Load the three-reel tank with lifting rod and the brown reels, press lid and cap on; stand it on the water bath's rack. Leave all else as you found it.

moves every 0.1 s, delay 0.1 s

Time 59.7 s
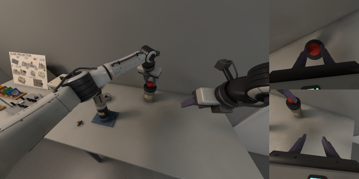C541 R563582316504587550600500493066e625550252 L527597377521591535585500448048e456545306 E507541

R500499499 L500487500
L501491499
hold
hold
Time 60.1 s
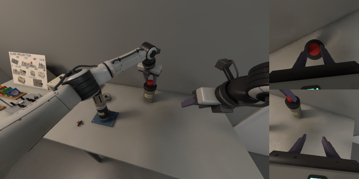C541 R564582316504587550600500493066e625550252 L527595377521592534585500448048e456543306 E507541

hold
hold
L500501500
L500505500
L500507499
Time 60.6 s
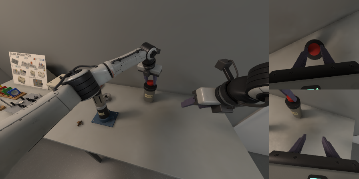C541 R564582315504587550600500493066e625550252 L527596377521592534585500448048e456544305 E507541

L500506499500500500540
L499503499500500500540
L499502500500500500540
L500502500500500500540
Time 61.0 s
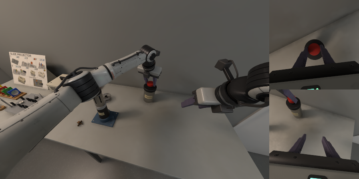C541 R564582316504587550600500493066e625550252 L527598377521592534585500448048e456545306 E507541

L500502500500500500540
L500501500500500500540
L500500500500500500530
hold
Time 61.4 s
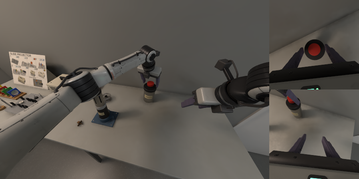C541 R564582316504587550600500493066e625550252 L527598377521591534585500448088e456545306 E507541

hold
hold
hold
hold
L496506493
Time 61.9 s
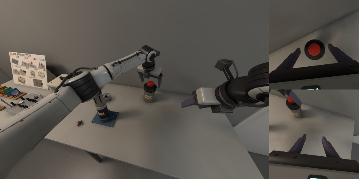C541 R564582316504587550600500493066e625550252 L527598377521591534585500448116e456545306 E507541

L491513486501500499500
L489522485504499498500
L492528488505500497500
L497532493506500496500
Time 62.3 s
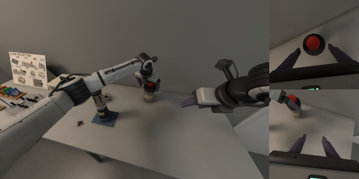C541 R564582316503587550600500493066e625550252 L524607371523589539585500448116e444554306 E507541

L501534500507500495500
L506533509507500495500
L509530515506500496460
L510522516
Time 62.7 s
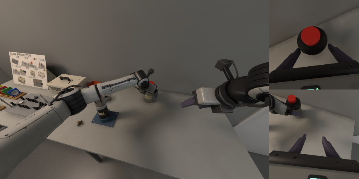C541 R564582316504587550600500493066e625550252 L526621374529583548585500448116e441563304 E507541

L508514514502500499500
L504506508
L501502502
hold
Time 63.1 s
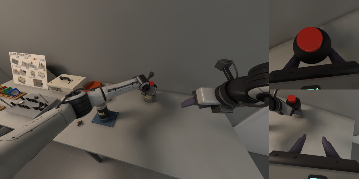C541 R564582316504587550600500493066e625550252 L528624378530582549585500448086e446564303 E507541

hold
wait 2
L495489499
L488476497
L484461496
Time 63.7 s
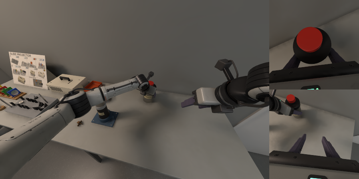C541 R564582315503587550600500493066e625550252 L525621377529582549586500448086e442563303 E507541

L480453493
L478452493
L476455493
L475457491500499500500
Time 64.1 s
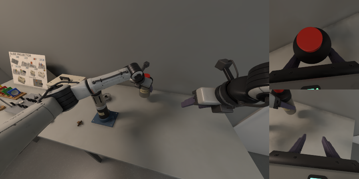C541 R564582315503587550600500493066e625550252 L515603374530582549585500448086e430556305 E507541

L474457491500498500500e475480501
L473458490501497500500e474480499
L471460490501496500500
L470461489500496499500
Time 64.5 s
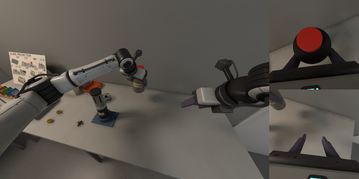C541 R564582316503587550600500493066e625550252 L503587369527582550588501452086e419549305 E507541

L469462489500496499500
L467463487501495500500
L466464487501494500500
L465466486500494500500
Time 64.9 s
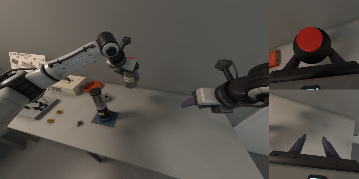C541 R564582315503587550600500493066e625550252 L489573364524582552591500459086e408543302 E507541

L463469486500493500500
L461471485501492500500
L460472484501492500500
L460475483500491500500
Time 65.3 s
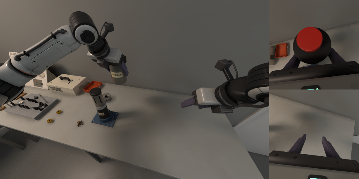C541 R564582315503587550600500493066e625550252 L472562358517582554595500469086e397539297 E507541

L459477483500491499500
L458480483501490500500
L456483482501489500500
L456487481500489500500
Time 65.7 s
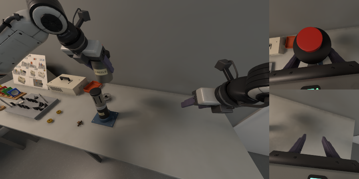C541 R564582315503587550600500493066e625550252 L454554350510582556599500483086e386536289 E507541

L455491480500489500500
L455495480501489500500
L456501479501489500500
L458508479500489500500
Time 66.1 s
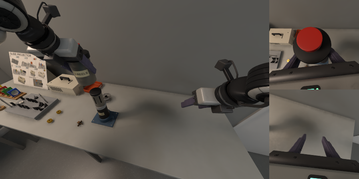C541 R564582315503587550600500493066e625550252 L435554341500582558600500499086e375536276 E507541

L460514480500489500500
L465522481500491500500
L471528483500493501500
L480527487
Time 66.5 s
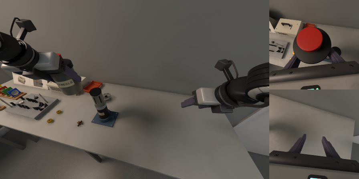C541 R564582316503587550600500493066e625550252 L419564334492582557599500513086e365537259 E507541

L489522491500498500500
L495512495
hold
hold
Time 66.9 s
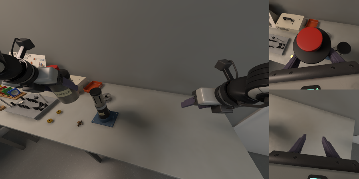C541 R564582315504587550600500493066e625550252 L416570331492582557599500515086e363537251 E507541

hold
hold
hold
B494500506
B483500516
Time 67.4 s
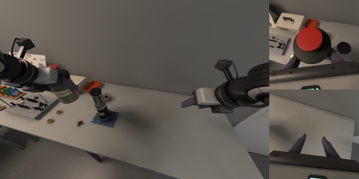C541 R564582315504587550600500493066e625550252 L416570331492582557599500515086e362537250 E507541

B471499528
R498498497 B460499538
L499497497 B451498546
B444497553
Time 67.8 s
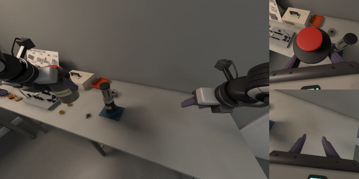C541 R563582315503587549600500493066e623550251 L416570331492582557599500515086e362537246 E507541

B440497559
B437497562
R500500500 B436496562
B437496560
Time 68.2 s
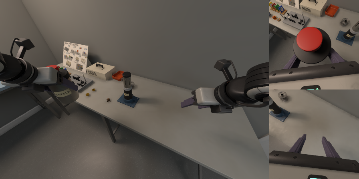C541 R563582316504587550600500493066e623550252 L416570331492582557599500515086e362537244 E507541

B441497557
B447497551
B455498543
B465499534
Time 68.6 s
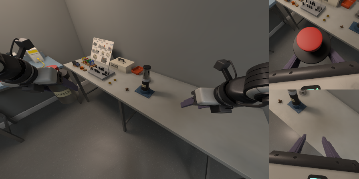C541 R563582316504587550600500493066e624550252 L416570331492582557599500515086e362537247 E507541

B476499524
R501501501 B488499513
R503501500 L502498502 B497500505
B501500504
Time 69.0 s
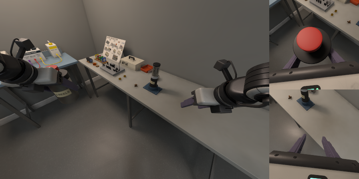C541 R563582316504587550600500493066e625550253 L416570331492582557599500515086e363537252 E507541

R500500501500500500500 B502500509
B501500516
B501501522
B502501527
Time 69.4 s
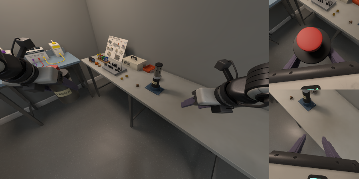C541 R564582316504587550600500493066e624550253 L416570331492582557599500515086e362537251 E507541

B503500531
R500500500 L500499499 B503500536
L500498498 B503500542
B503500547
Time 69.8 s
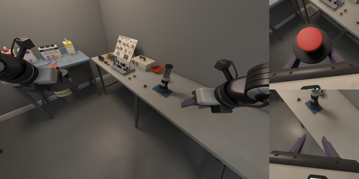C541 R563582316504587550600500493066e624550255 L416570331491582557599500515086e362537249 E507541

R499500500 B504500551
B505500554
B505500558
B505500563
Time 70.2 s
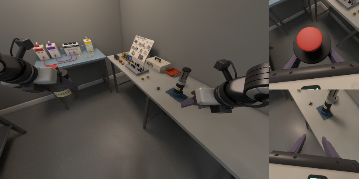C541 R563582316504587550600500493066e624550256 L416570331492582557599500515086e362537248 E507541

B506501567
B506501569
B506500572
L500498499 B506500575
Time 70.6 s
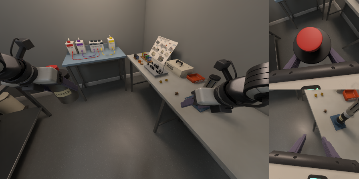C541 R563582316504587550600500493066e623550256 L416570331492582557599500515086e362537247 E507541

R500499499 B507501578
B507501580
B507500581
B507500582
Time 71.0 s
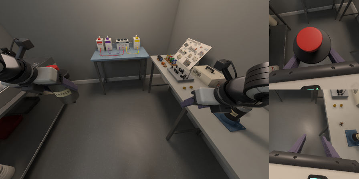C541 R563582316504587550600500493066e623550257 L416570331492582557599500515086e362537247 E507541

B507501584
R500500500 L500498499 B507501585
L499498499 B507501585
B507500585
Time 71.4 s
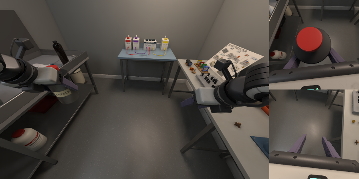C541 R563582316504587550600500493066e623550257 L415570331492582557599500515086e361537247 E507541

B507500584
B507500584
B507501583
B507501581
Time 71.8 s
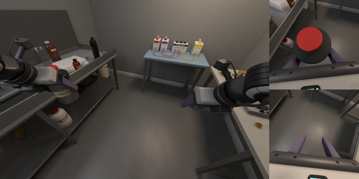C541 R563582316504587550600500493066e623550257 L415570331492582557599500515086e361537247 E507541

B507501579
B507500578
B506500576
B506500573
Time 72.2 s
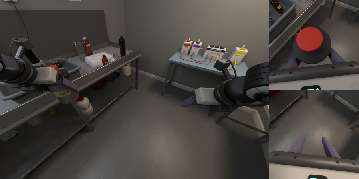C541 R563582316504587550600500493066e623550257 L415570331492582557599500515086e361537247 E507541

B506501569
B506501566
L501498500 B505500563
B505500559
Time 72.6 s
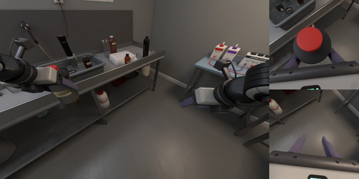C541 R563582316504587550600500493066e624550256 L415570331492582557599500515086e362537248 E507541

B505500555
B504500551
B504500546
B504500541
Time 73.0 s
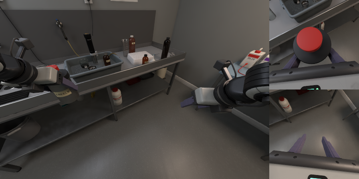C541 R563582316504587550600500493066e624550255 L416570331492582557599500515086e362537249 E507541

R501500499 B503500537
L501498500 B502500532
B502500527
B502500521
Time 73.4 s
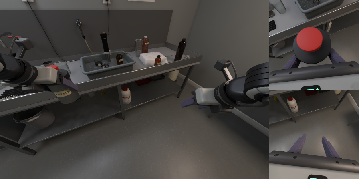C541 R563582316504587550600500493066e624550254 L416570331492582557599500515086e362537250 E507541

R501500500 L501498500 B502500516
R501500499 B501500511
B500500506
L501498499
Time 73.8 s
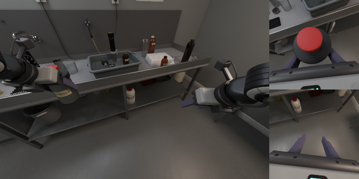C541 R563582315504587550600500493066e625550252 L416570331492582557599500515086e363537251 E507541

hold
R501500500
hold
hold
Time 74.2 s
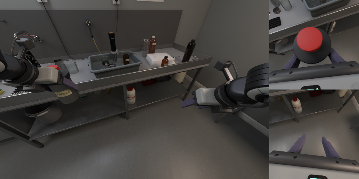C541 R564582315504587550600500493066e625550252 L416570331492582557599500515086e363537252 E507541

hold
B502500501
B508500503
B516500506
B525500509
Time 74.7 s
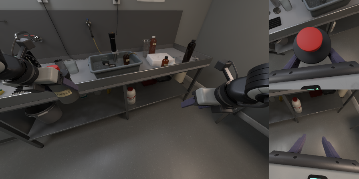C541 R564582316504586550600500493066e625550254 L416570331492582557599500515086e363537253 E507541

B532500513
B539501516
B545501518
B551501519
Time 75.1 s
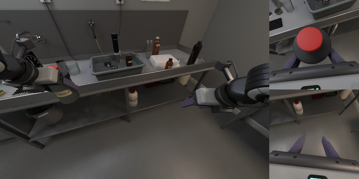C541 R564582316504587550600500493066e625550256 L416570331492582557599500515086e363537254 E507541

B557501522
B561501524
B564501525
L500498499 B567502526
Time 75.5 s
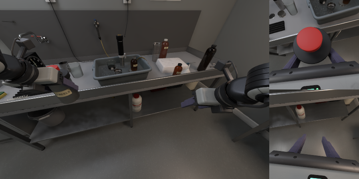C541 R564582315504587550600500493066e625550257 L416570331492582557599500515086e363537254 E507541

R500500500 L500498499 B569502527
B570502527
B570502527
L500498499 B568502527
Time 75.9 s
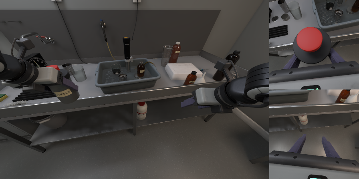C541 R563582316504587550600500493066e625550257 L416570331492582557599500515086e363537254 E507541

B566502527
B564501525
B560501523
B555501522
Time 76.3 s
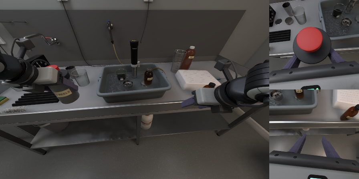C541 R564582316504587550600500493066e625550256 L416571331492582557599500515086e363537253 E507541

B550501520
B544501517
L501497499 B538501514
B531500512
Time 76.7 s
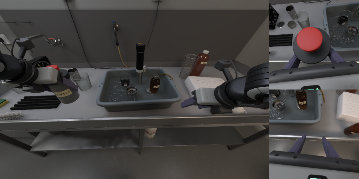C541 R564582315504587550600500493066e625550254 L416571331492582557599500515086e363537253 E507541

B523500509
B515500506
B507500503
hold
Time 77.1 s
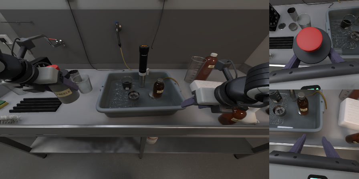C541 R564582316504587550600500493066e625550252 L416570331492582557599500515086e363537252 E507541

hold
L511501505
L522505513
L532508519
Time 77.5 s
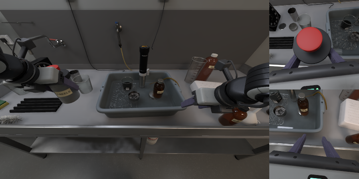C541 R564582316504587550600500493066e625550252 L419571333492582557599500515086e365539259 E507541

L537508521
L540508521
L540507521501499500500
L540505521
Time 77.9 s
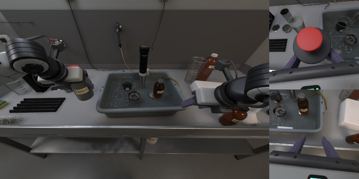C541 R564582316504587550600500492066e625550252 L435576342491582556599500515086e377545279 E507541

L541504520501499499500
L541504519500498499500
L540505519500497500500
L540507519501497500500
